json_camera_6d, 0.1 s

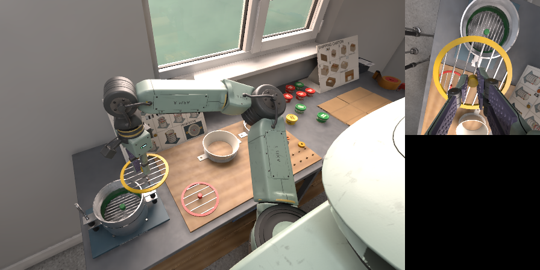R -177 95 617, 0 72 69, -73 -47 49, 16. Base. Camera 736, 0 -73 -69
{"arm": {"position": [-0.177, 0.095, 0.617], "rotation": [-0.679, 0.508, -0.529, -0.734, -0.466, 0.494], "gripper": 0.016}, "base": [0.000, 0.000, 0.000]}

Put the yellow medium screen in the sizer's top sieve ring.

{"arm": {"position": [-0.230, 0.112, 0.604], "rotation": [-0.680, 0.502, -0.535, -0.734, -0.468, 0.493], "gripper": 0.008}, "base": [0.000, 0.000, 0.000]}
